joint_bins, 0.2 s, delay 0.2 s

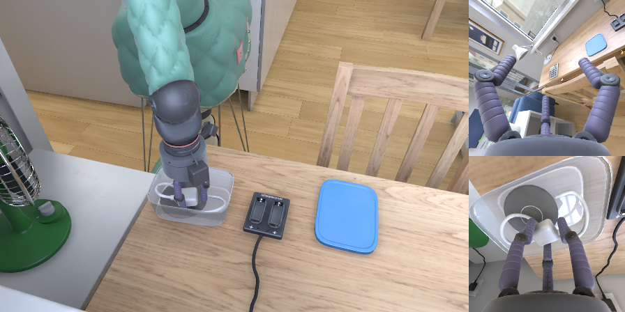R joints 65 -6 63 85 -20 21 22, 203 -527 45, 1 1 -100, 94 34 2, 42. L joints 10 18 29 102 84 66 5, 526 20 361, 29 -95 -7, -89 -24 -38, 102. Torso joints 254. Camera 417 -962 631, -19 69 -70, 96 27 0

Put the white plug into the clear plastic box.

128 128 128 128 128 128 128 141 128 128 128 128 128 128 128 255 128
